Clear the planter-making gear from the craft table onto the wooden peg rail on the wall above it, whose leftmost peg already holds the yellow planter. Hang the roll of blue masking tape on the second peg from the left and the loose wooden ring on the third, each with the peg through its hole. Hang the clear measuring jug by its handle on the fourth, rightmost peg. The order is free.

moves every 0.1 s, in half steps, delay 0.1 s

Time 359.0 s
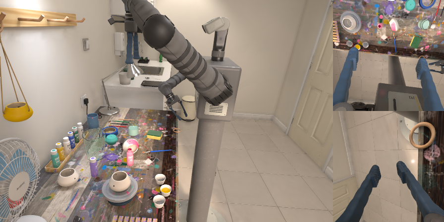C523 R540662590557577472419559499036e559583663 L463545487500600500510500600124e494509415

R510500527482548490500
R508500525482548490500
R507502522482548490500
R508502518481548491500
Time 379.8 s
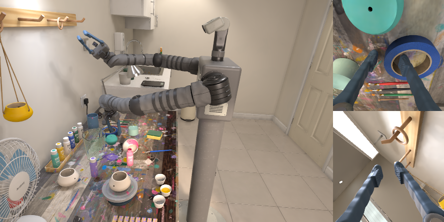C523 R390522528461442429424564490026e487564617 L423678549509597524406500535046e472595474

L500500500500500500460
L500500500500500500460
L500500500500500500460
hold
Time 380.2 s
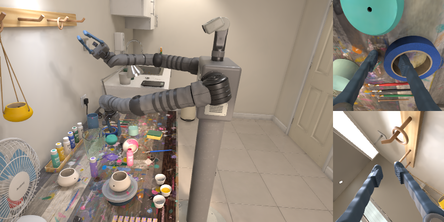C523 R390522528461442429424564490026e487564617 L423678549509597524406500535030e472595474

L500500500500500500470
hold
L500498500
L500490500
L500478500
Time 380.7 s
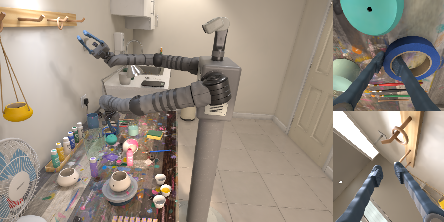C523 R390522528461442429424564490026e487564617 L423678549509597524406500535016e472595474

L502456500
L504436499
L513414499
L519396498
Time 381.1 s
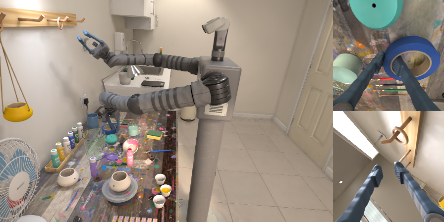C523 R390522528461442429424564490026e487564617 L423670549509597524406500535016e470591470

L525388498
L530386497
L527404498
L519426496
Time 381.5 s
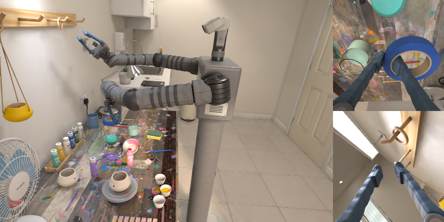C523 R390522528461442429424564490026e487564617 L427653549509597524406500535016e466582463

L513456499
hold
hold
hold
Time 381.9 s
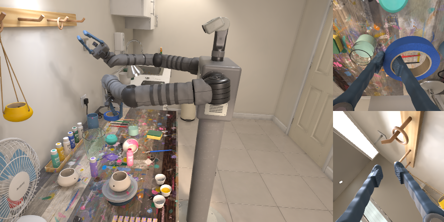C523 R390522528461442429424564490026e487564617 L429647549509597524406500535016e466579462

hold
L496488493501500504500e499502487
L492474484500502510500
L483452467500502518500
R500500500 L476432453498502524500
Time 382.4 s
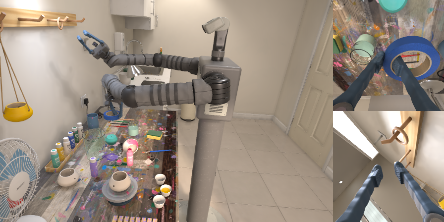C523 R390522528461442429424564490026e487564617 L428645547507597524407498536016e465578458

L469408439499504531500
L463392430497504536500
L461380423497504540500
L460376418496504542500
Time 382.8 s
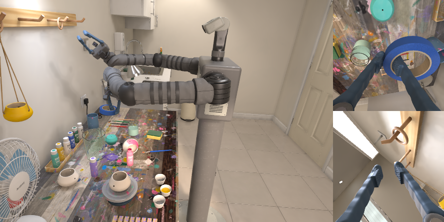C523 R390522529461442429424564490026e487564617 L423631538490597523409482537016e465568445

L460374418496504542500
L460372418498506545500e521434412
L460372418498506545500
L460372418498506545500
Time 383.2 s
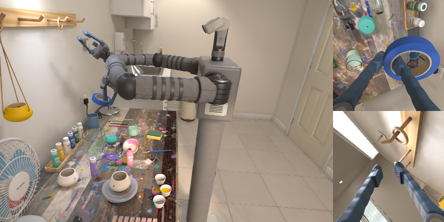C523 R390522529461442429424564490026e487564617 L417611525468592522417461540016e468557431

L460372418496504542500
L460372418496504542500
L460372418498504545500
L460372418498504545500
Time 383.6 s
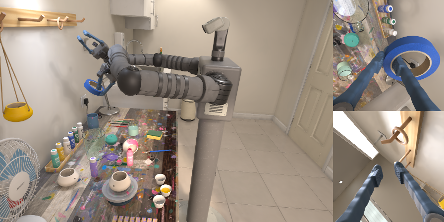C523 R390522529461442429424564490026e487564617 L410591512448582522429444543016e473548418

L460372418498504545500
L460370418498504545500
L460370418498504545500
L460370416498504545500
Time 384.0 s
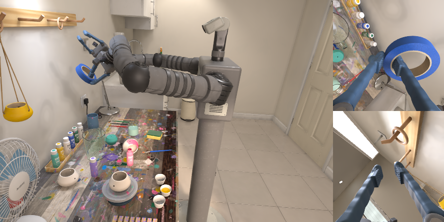C523 R390522529461442429424564490026e487564617 L404571500430568523446429545016e480543407

L462368419498504545500
L462370419498504545500
L462370419498504545500
L462370419498504545500
